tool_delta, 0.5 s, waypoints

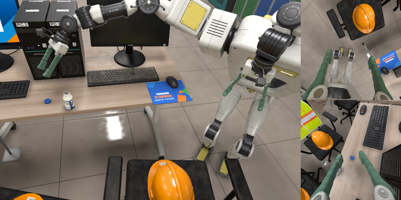R -446 617 803, -50 77 -39, -63 -1 78, 56. L 415 537 597, 0 100 1, -86 0 52, 124. Camera 803, 6 69 72, 100 -9 0

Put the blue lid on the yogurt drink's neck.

R442499579500501501500 L518499618500492500500
